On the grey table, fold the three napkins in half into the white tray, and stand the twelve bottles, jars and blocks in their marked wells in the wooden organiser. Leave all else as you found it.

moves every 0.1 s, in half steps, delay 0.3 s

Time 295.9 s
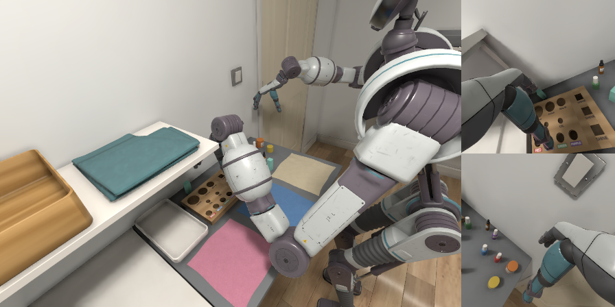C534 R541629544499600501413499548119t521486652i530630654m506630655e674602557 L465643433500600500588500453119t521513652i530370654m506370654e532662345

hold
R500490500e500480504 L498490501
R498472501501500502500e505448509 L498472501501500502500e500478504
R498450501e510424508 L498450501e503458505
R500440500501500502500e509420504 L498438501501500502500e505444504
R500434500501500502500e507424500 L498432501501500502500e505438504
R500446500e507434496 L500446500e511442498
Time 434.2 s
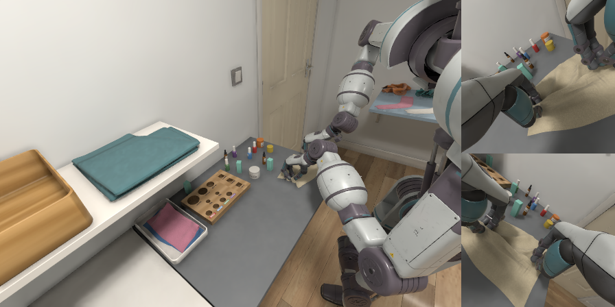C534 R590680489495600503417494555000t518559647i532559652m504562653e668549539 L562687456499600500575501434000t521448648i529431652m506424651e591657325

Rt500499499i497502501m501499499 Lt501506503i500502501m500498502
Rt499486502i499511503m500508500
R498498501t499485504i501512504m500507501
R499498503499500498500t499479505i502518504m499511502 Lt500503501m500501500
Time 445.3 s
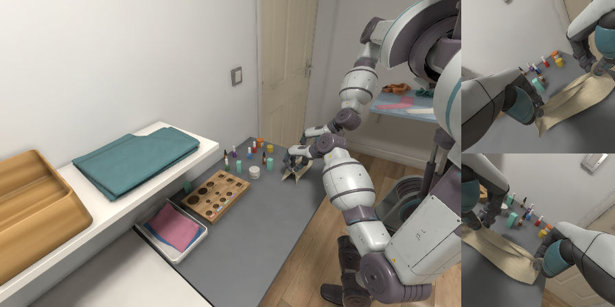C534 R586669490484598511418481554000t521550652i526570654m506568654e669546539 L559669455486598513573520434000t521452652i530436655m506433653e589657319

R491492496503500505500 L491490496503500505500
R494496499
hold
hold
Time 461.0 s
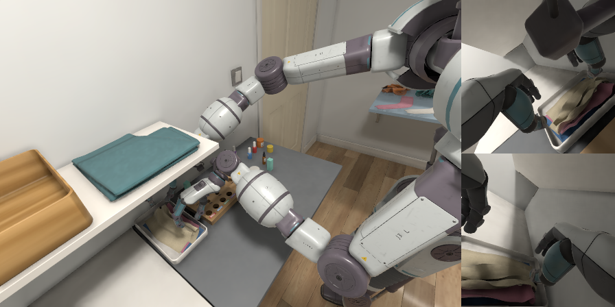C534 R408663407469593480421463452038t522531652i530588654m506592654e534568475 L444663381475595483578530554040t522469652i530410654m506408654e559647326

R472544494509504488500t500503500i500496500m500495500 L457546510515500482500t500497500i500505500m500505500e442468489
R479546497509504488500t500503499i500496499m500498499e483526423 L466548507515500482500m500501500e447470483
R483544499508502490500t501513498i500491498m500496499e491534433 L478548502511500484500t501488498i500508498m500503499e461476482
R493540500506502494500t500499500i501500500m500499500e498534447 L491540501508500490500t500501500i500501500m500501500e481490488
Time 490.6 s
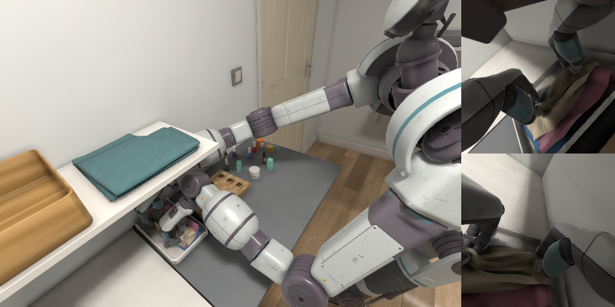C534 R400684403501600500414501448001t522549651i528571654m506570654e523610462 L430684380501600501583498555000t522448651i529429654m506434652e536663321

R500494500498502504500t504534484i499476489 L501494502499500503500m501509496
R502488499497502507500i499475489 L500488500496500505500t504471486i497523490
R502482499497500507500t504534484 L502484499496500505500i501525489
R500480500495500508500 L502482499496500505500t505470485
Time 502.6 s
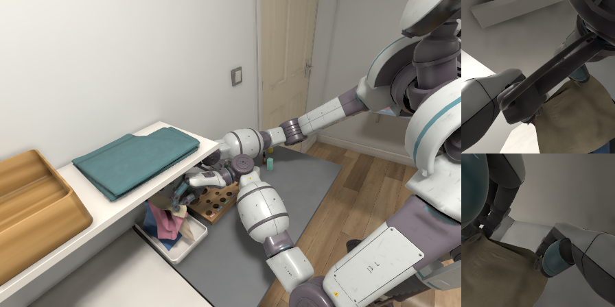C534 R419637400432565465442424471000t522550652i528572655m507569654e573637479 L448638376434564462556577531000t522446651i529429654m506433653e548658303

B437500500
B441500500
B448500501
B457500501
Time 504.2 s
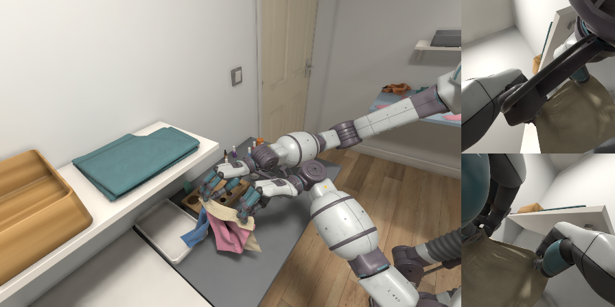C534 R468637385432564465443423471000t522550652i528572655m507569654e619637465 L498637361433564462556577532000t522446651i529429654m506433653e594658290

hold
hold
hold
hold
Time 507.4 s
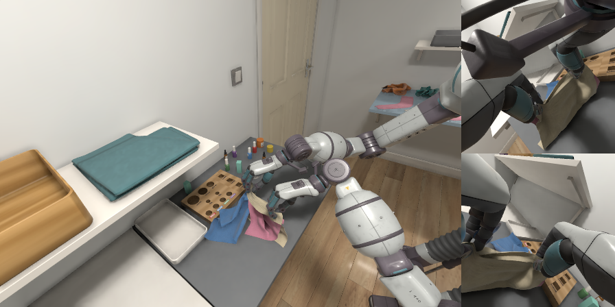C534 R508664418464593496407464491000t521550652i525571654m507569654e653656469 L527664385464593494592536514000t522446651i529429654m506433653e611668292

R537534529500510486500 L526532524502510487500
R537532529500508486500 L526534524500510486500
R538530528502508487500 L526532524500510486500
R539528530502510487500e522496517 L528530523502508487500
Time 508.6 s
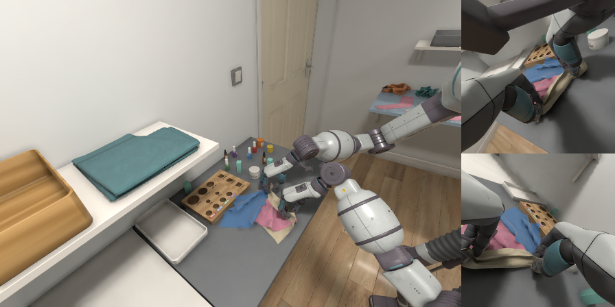C534 R531683436490600500401490507000t524549652i533570655m506569654e667655477 L544683400490600500600510498000t522446651i529429654m506433653e618672299

hold
hold
hold
R503498501t502533485i496477490m500490495 L503496501t504472487i500524490m500510495
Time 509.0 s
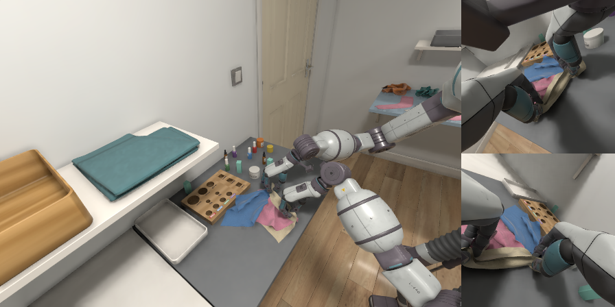C534 R532683436491600501401491507000t524549652i533570655m506569654e667655477 L545683400492600500600508497000t522446651i529429654m506433653e618671299

R506494501t500521492i496485494m500493497 L506492501t502484493i500516494m500505497
R506488501t497502498i495498498m500502499 L507486500t499503500i497502498m500496500
R503484501t499494502i494504501m500503502 L504482500t498509502i495500500m500495501
R503478501t501489502i497507501m500507502 L503478501t499514503i497496500m500492502
R503476501500502500500t501490502i498506501m500504501 L503478501t500512503i498496501m500495501
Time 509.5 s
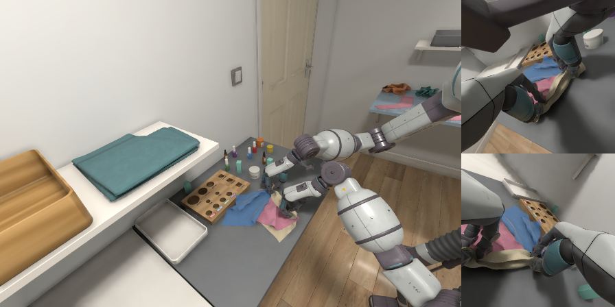C534 R533682436491600501401491507000t522552652i534567654m505567653e668655478 L546682401492600500600508497000t523446651i534430655m506434653e618671299

R503476501t500493500i499506500m500505500 L500478500t500508501i499494500m500495500
R503478501500504500500t500499500i500500499m501500500 L497478499t500501500i500499500m500499500
R504478502500506500500t500498500i500502500m500503500 L496478500500502500500t500502500i501497500m500497500e484494501
R504478502500506500500t500499500m500502500 L496480500t500500499i501499500m500499500
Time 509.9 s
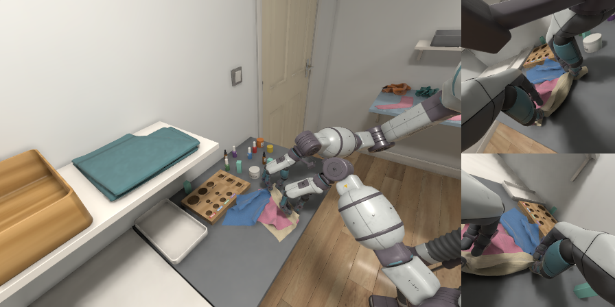C534 R533678436491600501401491508012t522542654i529574655m506574655e667654478 L546678401491600500600509497013t521459654i529426655m506426655e617671301

R504478502500506500500t500496500i500505501m500505500 L492480498500502500500t500504500i500495500m500496500
R505480504500506500500t500499500i500501500m500501500 L488480500500502500500t500501500i500499500m500499500
R505482504500506500500t500496500i500504500m500503500 L486480500t500504500i500496500m500496500
R504484502500504500500t500499500i500501500m500501500 L487484498500502500500t500502500i500499500m500498500
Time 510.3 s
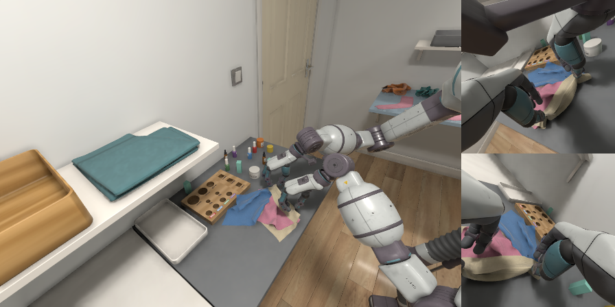C534 R534673437491600501401491512017t521539653i529576655m506577655e666654478 L545673401491600501600509496017t521461653i530423654m506423654e614670301

R504488502t500496500i500504500m500504500 L490488499t500505500i500495500m500495500
R504492502499502498500t500494500i500506500m500507500 L492492498t500507500i500493500m500493500
R503494501t500490500i500509500m500509500 Lt500509500i500491500m500491500
R500498500500502500500t500492500i500508500m500508500 L498498501
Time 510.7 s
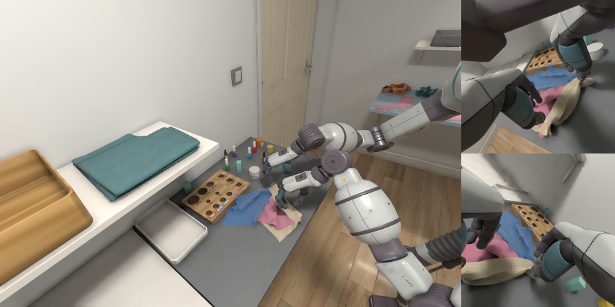C534 R535669438491600501402491515023t521536653i529580655m506580655e666654478 L543670400491600501599509495024t521464653i530420655m506420654e611669302

hold
hold
R501496502i501500500m500499500 L481500500500502500500
R504494502502502499500i500501500m500500499 L458500500500504500500t501501500i500499500m500499500
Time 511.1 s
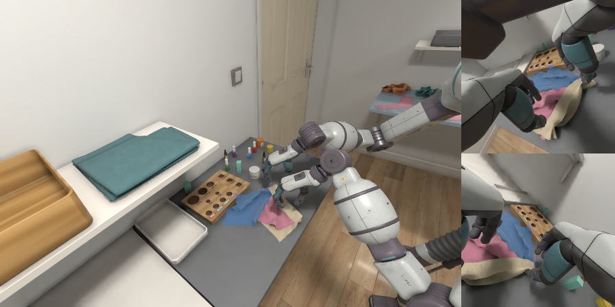C534 R536668438491600501402491517042t521527653i530589655m506589655e666654478 L542669400491600501599509495042t521473653i530411655m506410654e611669302

R504492502502504499500t500498500i500502500m500502500 L436500499499504498500t501503500i500497500m500498500e464482499
R504492502500504500500t500499500i500501500m500501500 L425502500499506498500t500501500i500499500m500499500e458478500
R505490504501504502500t500497500i500503500m500503501 L415502499500506496500t500503500i500497500m500497500e454476505
R509492504501504506500t500499500i500501500m500501500 L410502499502504492500t500502500i500499500m500498500e454474512
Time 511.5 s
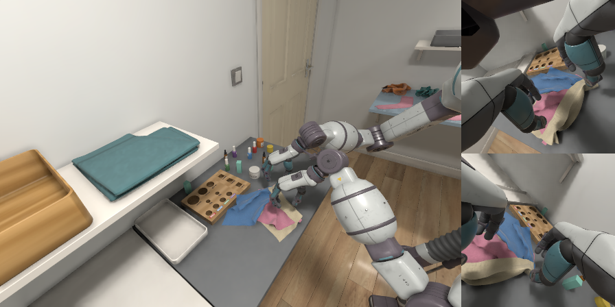C534 R536668438492600502402492518044t521526653i530590655m506590654e665654478 L536669401491600501599509493044t521474653i530410655m505409654e607667302

R509494504504502510500t500496500i500503500m500504500 L407498501503504489500t500504500i500497500m500497500
R509492504503504508500t500499500i500501500m500501500 L411500504502504492500t500502500i500499500m500499500
R508494502502506503500t500497500i500503500m500503500 L412508503500506493500t500502500i500498500m500498500
R507492500501506502500 L409514502500506496500
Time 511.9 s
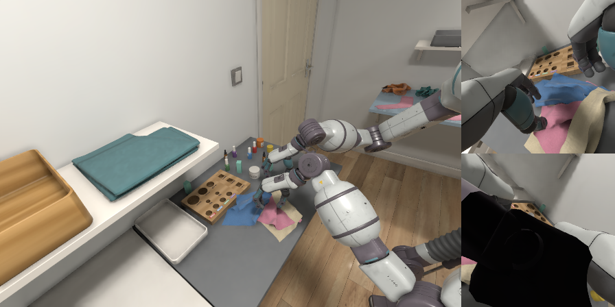C534 R537665439494600501403494522048t521524653i530593655m506593655e665654478 L518669400491600500599509488050t521477653i530407655m505407654e598662303

R507492500500506500500 L409526502500506496500
R507494500500506500500 L415540503500506496500t500501500i500499500e463474513
R506498501500504500500 L436550502501506497500e475482506
R503498501500504500500 L458552500502504499500
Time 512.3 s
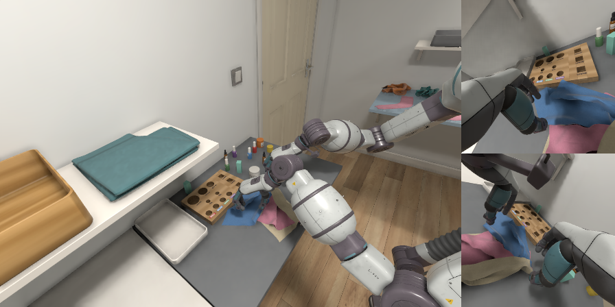C534 R539664439491600503404491526054t521521653i530596655m506596655e666655477 L500671401496600500599504483054t521479653i530405655m505405655e589656307

L479548501
L491540501500500500500
L497524499
L500508500
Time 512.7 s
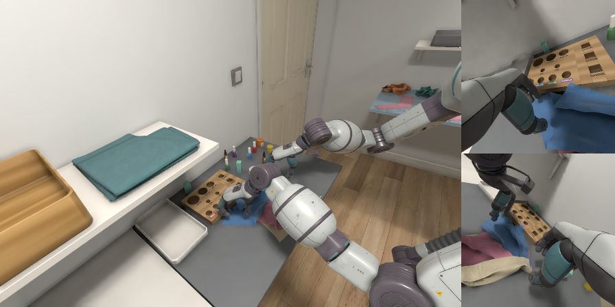C534 R540663440492600503405491530055t521521653i530596655m506596655e666655477 L488681401500600500598500480055t521480653i530404655m505404655e586653308

hold
hold
L500502500
L500504500
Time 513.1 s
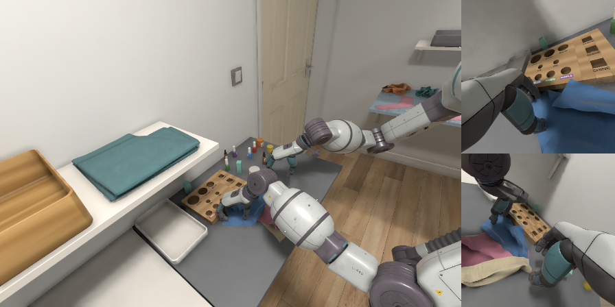C534 R540663440492600503405491530055t521521653i530596655m506596655e666655477 L487685401500600500598500480055t521480653i530404655m505404655e586654309

L500508500
L500508500
L500508500
hold
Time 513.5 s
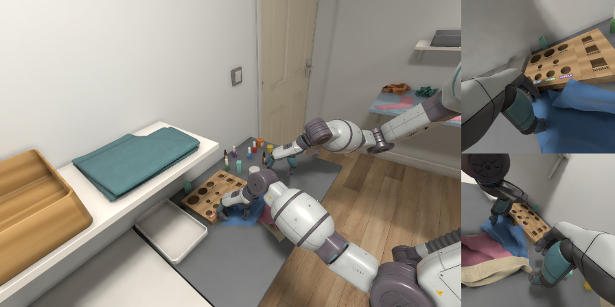C534 R540663440492600503405491530055t521521653i530596655m506596655e666655477 L487686401499600500598501480055t521480653i530404655m505404655e586654309

hold
Lm501500500
hold
hold
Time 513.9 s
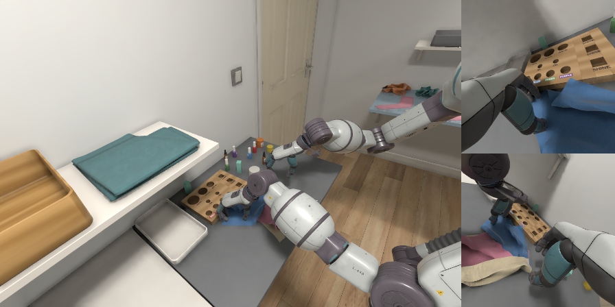C534 R540663439492600503405491530055t521521653i530596655m506596655e666655477 L487686401499600500598501480055t521480653i530405655m506404654e586654309

Lt500499500i500501500
Lt501490499i500506499m500503499
Lt502480497i500513498m500506499
Lt502473495i499516497m500509498
Lt503468492i499519496m500511498
Lt501482495i500513497m500509498
L502504499t498522505i501486503m499494502
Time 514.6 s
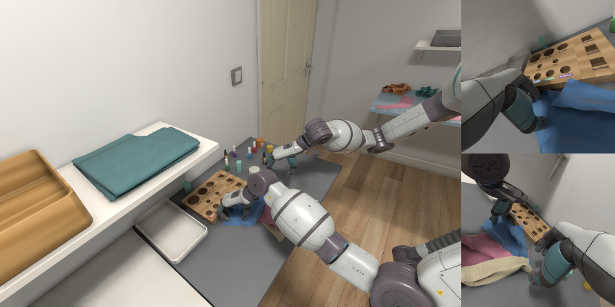C534 R540663440492600503405491530055t521521653i530596655m506596655e666655477 L487687401500600500598500480030t522463651i530415653m506410653e586654309

L500500500i501478505m499490503
Li501477504m499489504
Lt499512502i500484502
Lt500507501i500489501m500499501
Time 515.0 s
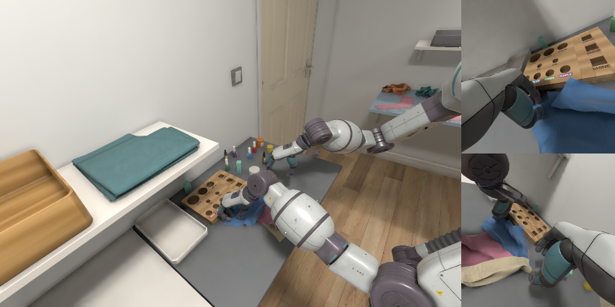C534 R540663440492600503405491530055t521521653i530596655m506596655e666655477 L487687401499600500598501480023t522460651i530419652m506414653e587654309

hold
Lt500506500i500494500m501500500
Lt501500500i500498500m500502499
L500504500t500496500i500506499m500506499e494496494
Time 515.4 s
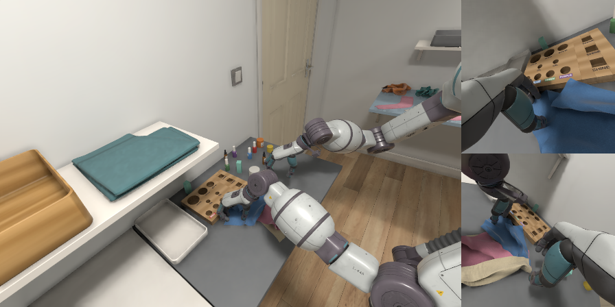C534 R540663439492600503405491530055t521521653i530596655m506596655e666655477 L487686401499600500598501480048t521474653i530405655m506408655e586654309

L500502500e488492488
Lt500496500i500506500m500505500e492492491
Lt501495500i500505500m500504500
L497502499i500505500m500504500
Lt500495500i500506500m500505500
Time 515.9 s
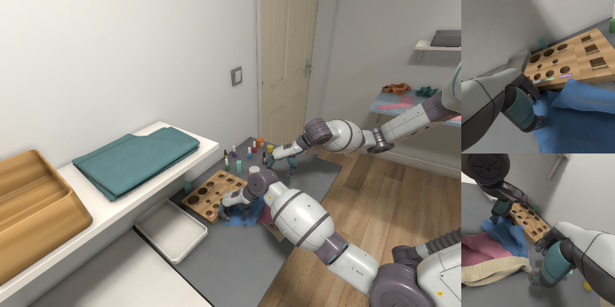C534 R540663439492600503405491530055t521521653i530596655m506596655e666655477 L487686401500600500598500480040t521473653i530410655m506414654e585653307

Lt500495500i500505500m500504500
Lt500494500i500505500m500505500
Lt500494500i500506500m500505500
Lt500493499i500506500m500505500
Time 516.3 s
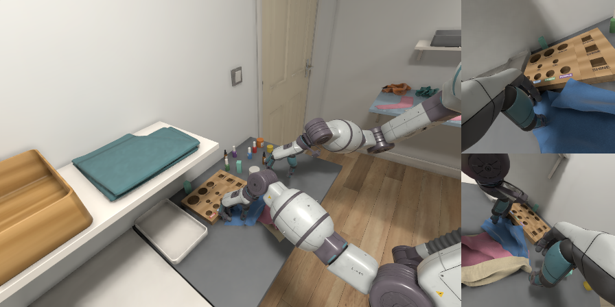C534 R540663440492600503405491530055t521521653i530596655m506596655e666655477 L487686401500600500598500480031t521469654i530416655m506420654e585652307

Lt500492499i500506500m500505500
Lt500492499i500506500m500505500
Li500507500m500505500
Lt500496500i500507499m500505500
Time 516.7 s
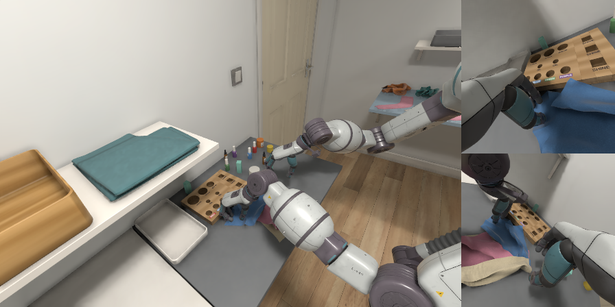C534 R540663440492600503405491530055t521521653i530596655m506596655e666655477 L487686401500600500598500480019t521463653i530423655m506426654e585652307

Lt500496500i500503499m500505500
Lt500496500m500505500
Lt500495500m500505500
Lt500495500m500505500
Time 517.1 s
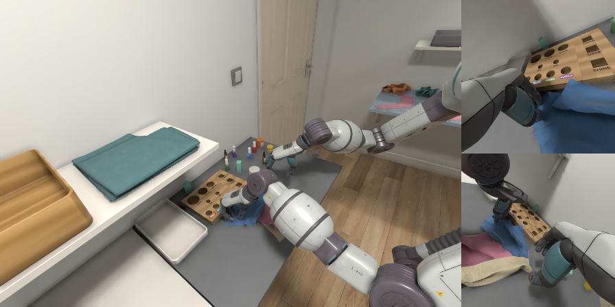C534 R540663440492600503405491530055t521521653i530596655m506596655e666655477 L487686401499600500598501480008t521458653i530427655m506431654e585652307

Lt500495500i500501500m500504500
Lt500495500m500503500
Lt500495500
Lt500495500
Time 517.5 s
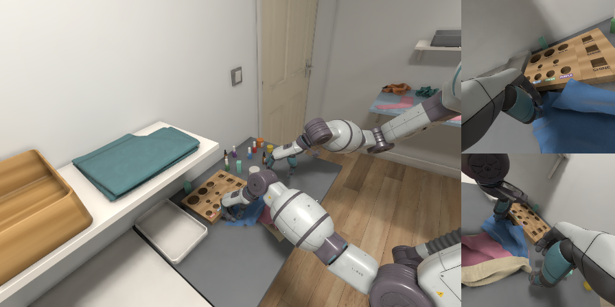C534 R540663440492600503405491530055t521521653i530596655m506596655e666655477 L487686401499600500598501480000t522452653i530427655m506438655e585652307

Lt500493498i500505499m500502499
Lt502479492i499515495m501507496
Lt504467484i499522490m501511493
Lt504466482i499523489m501513493
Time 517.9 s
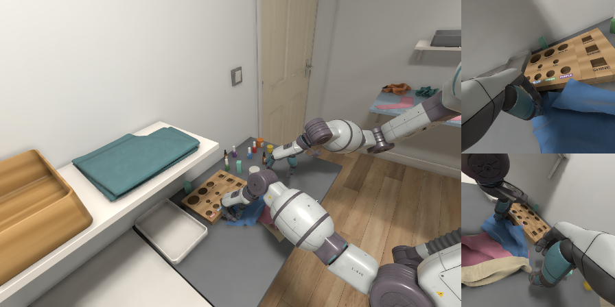C534 R540663440492600503405491530055t521521653i530596655m506596655e666655477 L487686401499600500598501480000t522448654i530428655m506439655e585652307

Lm502511494
L501496497t504469483
L501492497
L500484493501500502500i494521490
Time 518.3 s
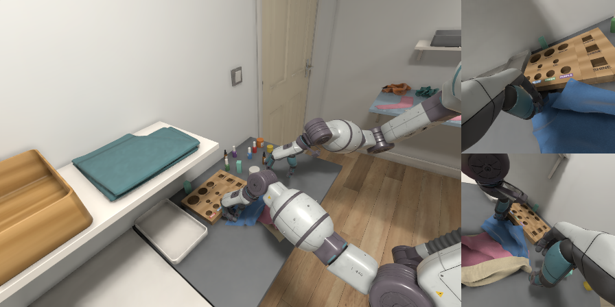C534 R540663439492600503405491530055t521521653i530596655m506596655e666655477 L487686401499600500598501480000t525442652i534432654m510442654e585652307

L499480491
L500476488501500502500i492519491
L499476491499500503500i490515493
L499482491499498503500
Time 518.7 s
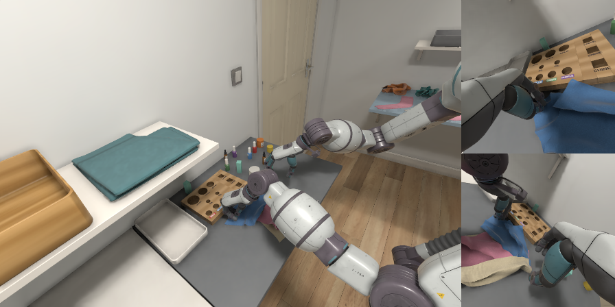C534 R540663440492600503405491530055t521521653i530596655m506596655e666655477 L487684400499600500598501480000t525441651i539437653m510442654e585652306

L500488496t502471485i492517492m497506495
Lt502472485i495520490
L499498498t501479489i495516493m497503497
Lt501487494i494509496m499501499
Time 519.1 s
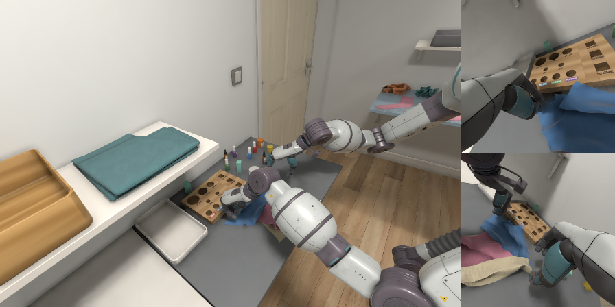C534 R540663440492600503405491530055t521521653i530596655m506596655e666655477 L487679398497600500598503481000t523441651i534433654m509442653e585652304

Lt500493496i494505498m499500500
Lt501498498i499505498m499499501
L501502502500502500500t500502499i500503499m499496502
L503502501500504500500t499509501i500501501m499493503
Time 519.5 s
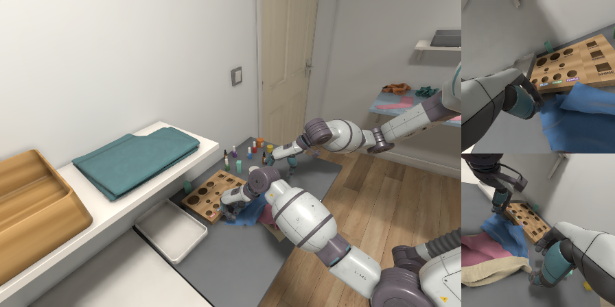C534 R540663440492600503405491530055t521521653i530596655m506596655e666655477 L487679398497600500598503481000t521438650i532432654m505441652e584652304

L506502501502506499500t499518503i501495502m498487504
L506500501502508499500t499516503i500496502m498489504
L507500503500508500500t499513502i499495500m499491501
L507500503499508498500t500504501i498498500m501497500
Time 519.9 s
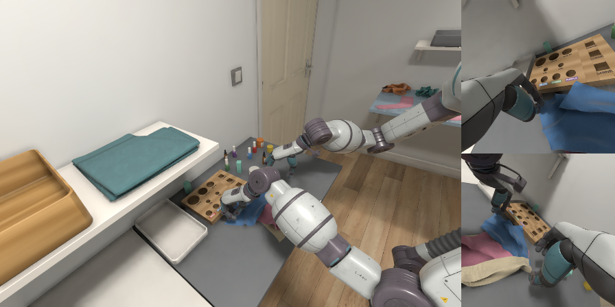C534 R540663440492600503405491530055t521521653i530596655m506596655e666655477 L487679398497600500598503478000t521445650i533431656m504436654e585652304

L507500503501508497500t501505501i498496499m501495500
L504500502501508497500t501502501i499498500m501497500
L506502501500508500500t501505500i499496499m501495499
L506502501500508500500t501501500i499499499m501499499
